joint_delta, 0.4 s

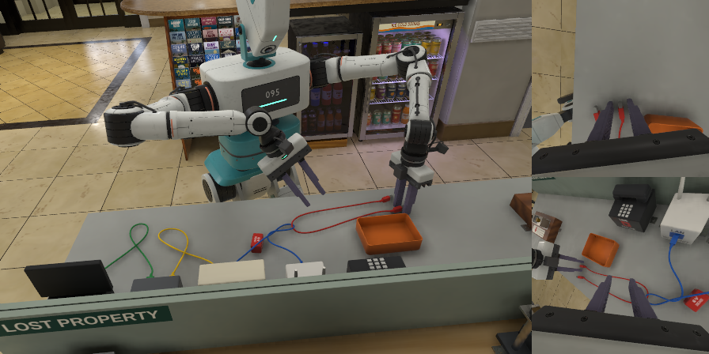R joints 113 45 -104 120 -86 55 87, 456 -58 140, 32 43 -85, -9 -88 -48, 40. L joints 107 38 -120 88 105 -72 -54, 516 233 12, 0 0 -100, 99 -15 0, 32. Torso joints 268. Base. Camera 1081 -514 762, -72 37 -59, 48 87 -5

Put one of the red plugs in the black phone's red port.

L500500501500500499497468 B500500500
